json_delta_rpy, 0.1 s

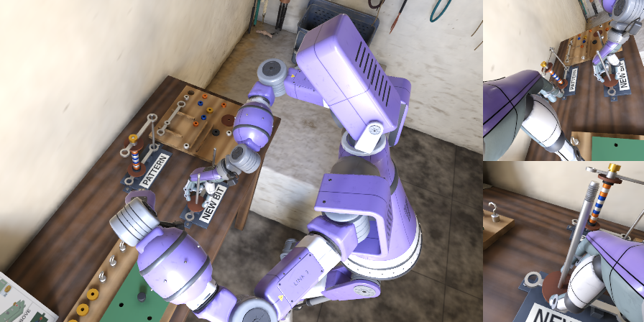R 443 96 54, 1 37 -93, 100 -3 0, 24, tips 15 19 124, 15 72 126, 6 44 67, -10 42 60. L 479 326 267, 0 0 -100, -47 88 0, 96, tips 15 12 123, 21 -106 124, 4 -106 125, -13 -107 122. Base. Camera 214 745 1156, 11 -61 -78, -93 -34 13

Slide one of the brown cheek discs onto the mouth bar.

{"right": {"grip": 0.09}}
